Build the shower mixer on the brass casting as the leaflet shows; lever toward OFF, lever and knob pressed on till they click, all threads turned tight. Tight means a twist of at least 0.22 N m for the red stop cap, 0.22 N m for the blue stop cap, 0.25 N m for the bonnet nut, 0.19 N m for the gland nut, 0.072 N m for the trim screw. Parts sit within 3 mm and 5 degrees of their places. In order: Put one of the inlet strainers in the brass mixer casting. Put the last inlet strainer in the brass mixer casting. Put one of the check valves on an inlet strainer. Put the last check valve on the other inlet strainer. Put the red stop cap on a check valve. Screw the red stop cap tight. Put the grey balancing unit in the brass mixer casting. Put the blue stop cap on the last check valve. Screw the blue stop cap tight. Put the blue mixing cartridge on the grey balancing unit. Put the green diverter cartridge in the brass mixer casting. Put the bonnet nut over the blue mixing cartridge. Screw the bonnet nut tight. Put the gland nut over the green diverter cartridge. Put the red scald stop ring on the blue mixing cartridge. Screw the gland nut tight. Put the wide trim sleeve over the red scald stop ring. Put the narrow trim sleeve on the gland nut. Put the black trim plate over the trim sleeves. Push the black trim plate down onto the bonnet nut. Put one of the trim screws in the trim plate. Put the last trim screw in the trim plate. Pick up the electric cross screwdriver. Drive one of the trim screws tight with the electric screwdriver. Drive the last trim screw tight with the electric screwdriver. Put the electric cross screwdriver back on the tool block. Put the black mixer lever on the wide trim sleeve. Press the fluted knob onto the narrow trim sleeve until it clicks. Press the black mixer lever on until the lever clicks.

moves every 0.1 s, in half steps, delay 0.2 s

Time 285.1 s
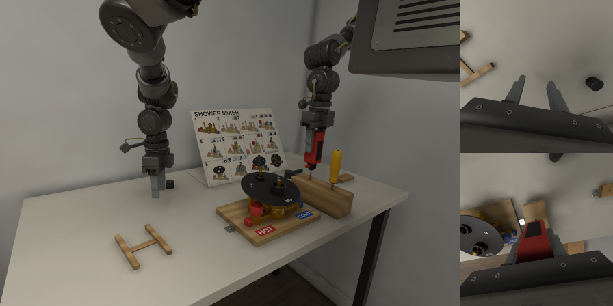C517 R572556445500600500582500557042e613458478 L451588419500600500505500600044e459478372

R458406472500494500500
R430438454500490500500e427450467
R407464442500488500500e402468455
R396478433500488500500e392480446
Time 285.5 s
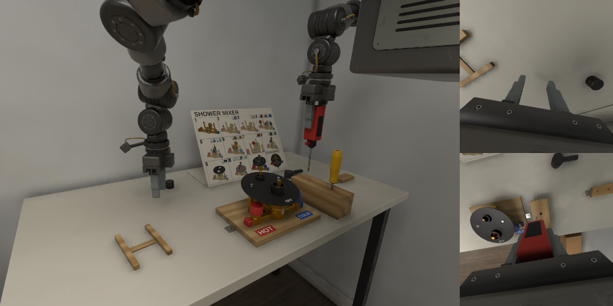C517 R567536442500600500580500560042e610443477 L451588419500600500505500600044e459478372

R396480433500488500500e398486442
R400480434500486500500e403488436
R400480434500486500500
R401480435499486502500
